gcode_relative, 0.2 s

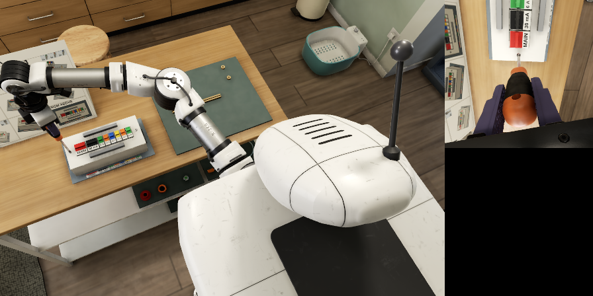R 694 438 240, -1 3 -100, -96 -28 1, 31. Base. Camera 74 230 1118, 38 -24 -89, -40 -91 8

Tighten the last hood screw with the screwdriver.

G91 G1 X0.3 Y0.6 Z3.0 A0.2 B0.0 C2.2 S21.3
